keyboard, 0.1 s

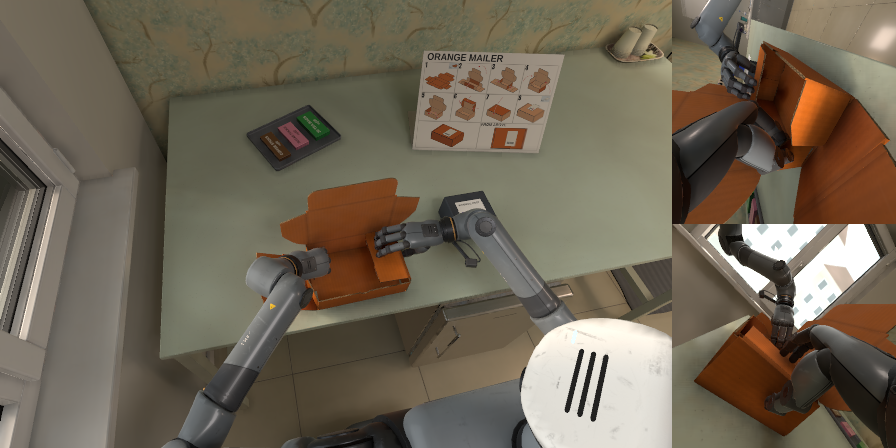R 159 869 486, -60 80 4, -79 -58 -18, 65, tips 17 7 124, 27 88 125, 6 88 124, -16 89 121. L -47 885 458, -13 82 56, -97 0 -23, 0, tips 17 -38 123, 24 -52 125, 6 -51 124, -13 -50 121. Base. Camera 1938, 1 84 55, 100 -2 0

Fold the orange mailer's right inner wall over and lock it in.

R> f4 q1 l4 x16 thumb -1 -5 0 ring 1 -2 0
